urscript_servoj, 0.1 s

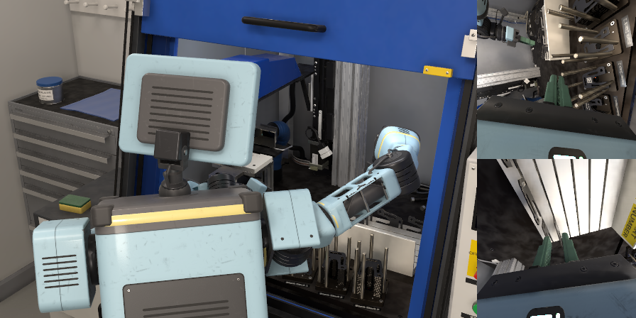R joints -31 115 37 61 -54 74 -61, 518 -601 120, 18 20 -96, -71 70 2, 22. L joints 91 -15 -71 108 31 -83 -49, 344 -269 203, 44 -71 -55, -17 54 -82, 2. Torso joints 445. Base. Camera -1259 38 1083, 91 -12 -41, -14 -99 -2
servoj([-0.5451, 2.0037, 0.6473, 1.0577, -0.9379, 1.2998, -1.0719]) # right
rq_move(203) # right
servoj([1.5949, -0.2669, -1.2462, 1.8802, 0.5430, -1.4428, -0.8535]) # left
rq_move(250) # left
set_torso([0.445])
set_base([0.000, 0.000, 0.0000])

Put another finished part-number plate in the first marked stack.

servoj([-0.6075, 2.0144, 0.6529, 1.0625, -0.9195, 1.2440, -1.1308]) # right
servoj([1.5371, -0.2360, -1.3167, 1.8931, 0.4660, -1.3863, -0.8288]) # left
rq_move(255) # left
set_base([0.000, 0.000, 0.0001])
